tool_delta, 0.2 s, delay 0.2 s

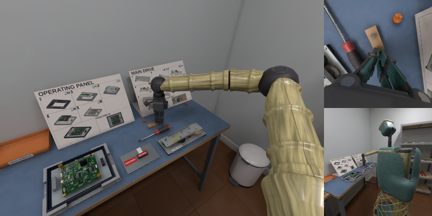R -16 567 671, 0 100 -1, 13 1 99, 8. Base. Head -20 35. Camera 604, 0 58 81, 100 0 0

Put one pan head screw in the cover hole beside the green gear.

R492483446500499503492 B500500500
